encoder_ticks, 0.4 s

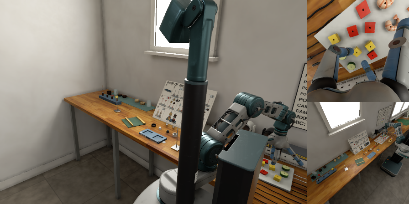R joints 108 11 40 76 0 64 -41, -219 -569 923, 0 0 -100, 21 -98 0, 38, tips 0 -29 158, 124 0 139, 0 28 157, -124 0 138. Torso joints 589. Base. Camera -248 562 1558, 58 -75 -33, -79 -62 2
3275,2175,2505,2911,2050,2777,1579,38,0,-29,158,124,0,139,0,28,157,-124,0,138,589,0,0,2048

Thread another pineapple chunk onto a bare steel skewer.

3280,2175,2517,2904,2052,2770,1567,38,0,-28,158,123,0,139,0,28,157,-124,0,138,589,0,0,2048
